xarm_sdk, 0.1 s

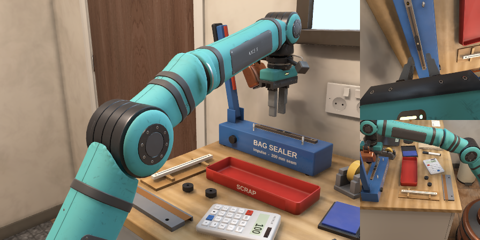R 875 374 135, 0 0 -100, -96 -28 0, 30. Base. Camera 246 -423 417, 37 88 -29, 92 -39 -4
arm.set_servo_cartesian([874.8, 374.2, 134.7, -179.9, 0.3, -73.6])
arm.set_gripper_position(234)
base.move(0.0, 0.0, 0.0)

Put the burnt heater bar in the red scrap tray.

arm.set_servo_cartesian([875.3, 374.2, 130.0, -179.9, 0.2, -73.6])
base.move(-0.1, 0.0, 0.0)
